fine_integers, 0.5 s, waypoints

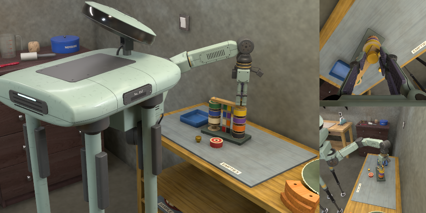R 750 -123 207, 0 0 -100, -87 -49 0, 34. Base. Camera -832 -916 866, 73 58 -37, 62 -79 0
74981,-12300,20695,27119,-15860,-46,3352,0,0,0

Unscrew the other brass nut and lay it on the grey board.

75006,-12254,20685,14759,-27747,-40,3355,13,-6,0
